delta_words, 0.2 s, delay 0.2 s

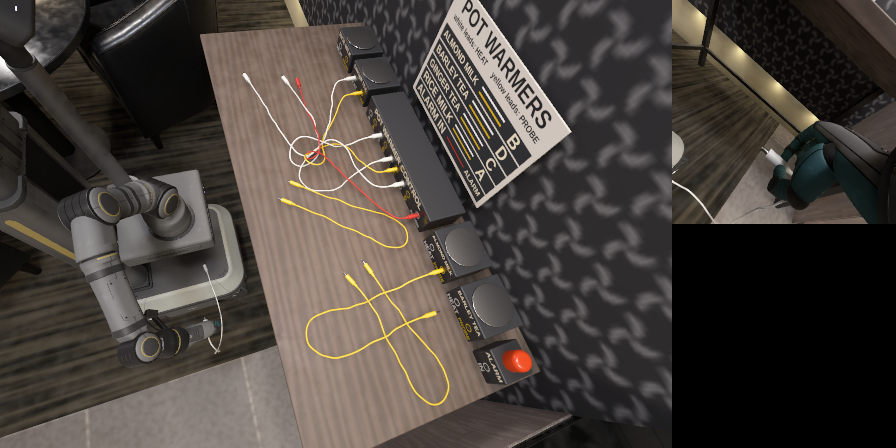R -202 975 99, -3 99 10, 96 0 29, 1, tips 15 29 90, 15 47 92, 6 38 53. Base. Camera 1591, 14 90 41, 99 -16 0

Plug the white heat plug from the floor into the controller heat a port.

R right 1 up 44 close 1t503516492i504484488m500500500
